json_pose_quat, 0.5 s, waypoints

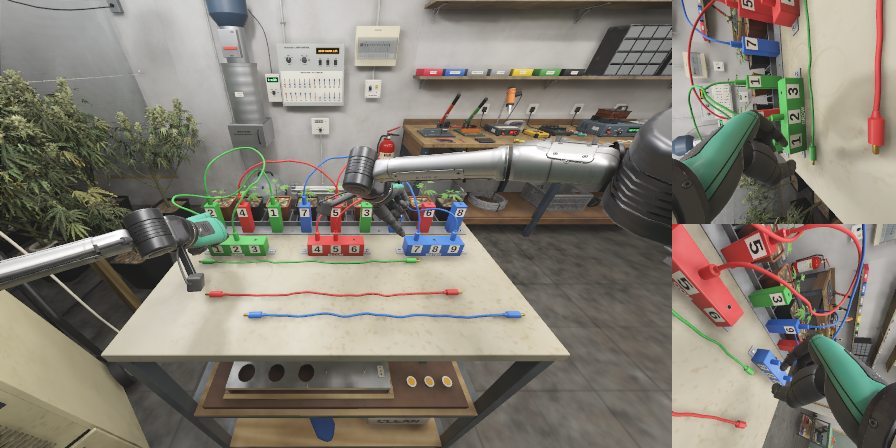R 584 -153 130, -13 -59 -80, 99 -10 -9, 12, tips 15 28 125, 15 66 125, 6 43 74, -10 41 66, -21 39 60. L 577 329 72, 38 56 -74, -78 62 7, 12, tips 15 -27 124, 15 -66 125, 7 -44 74, -10 -40 66, -22 -39 60. Base. Head 0 28. Camera 147 1 451, 81 0 -58, 0 -100 0
{"right": {"position": [0.584, -0.153, 0.130], "rotation": [0.178, 0.692, 0.648, -0.263], "gripper": 0.012, "thumb": [0.015, 0.028, 0.125], "index": [0.015, 0.066, 0.125], "middle": [0.006, 0.043, 0.074], "ring": [-0.010, 0.041, 0.066], "little": [-0.021, 0.039, 0.060]}, "left": {"position": [0.577, 0.329, 0.072], "rotation": [0.312, -0.392, 0.845, 0.185], "gripper": 0.012, "thumb": [0.015, -0.027, 0.124], "index": [0.015, -0.066, 0.125], "middle": [0.007, -0.044, 0.074], "ring": [-0.010, -0.040, 0.066], "little": [-0.022, -0.039, 0.060]}, "base": [0.000, 0.000, 0.000], "head": [-0.001, 0.492]}

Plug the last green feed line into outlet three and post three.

{"right": {"position": [0.585, -0.180, 0.066], "rotation": [0.202, 0.625, 0.675, -0.335], "gripper": 0.011, "index": [0.015, 0.065, 0.125], "middle": [0.006, 0.044, 0.074], "little": [-0.022, 0.039, 0.060]}, "left": {"position": [0.581, 0.333, 0.064], "rotation": [0.329, -0.320, 0.864, 0.208], "thumb": [0.014, -0.027, 0.124], "little": [-0.021, -0.039, 0.060]}}
